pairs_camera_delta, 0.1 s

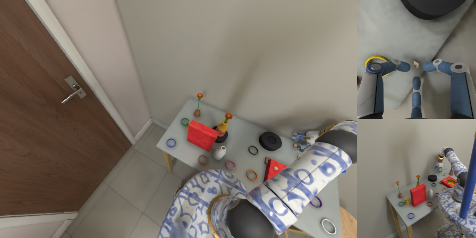R 716 151 784, -4 44 90, 50 -77 40, 30, tips 0 -23 133, 20 12 132, -20 12 133. Base. Camera 768, 0 -55 -83

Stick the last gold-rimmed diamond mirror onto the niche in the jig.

position x=+1 y=+3 z=+4 rotation rx=+0.3 ry=+0.6 rz=-0.1 grip=+1 thumb thumb_x=+0 thumb_y=+1 thumb_z=+0 index index_x=+0 index_y=+0 index_z=+1 middle middle_x=+0 middle_y=+0 middle_z=+0 | base forward=+0 left=+0 turn_left=+0.0
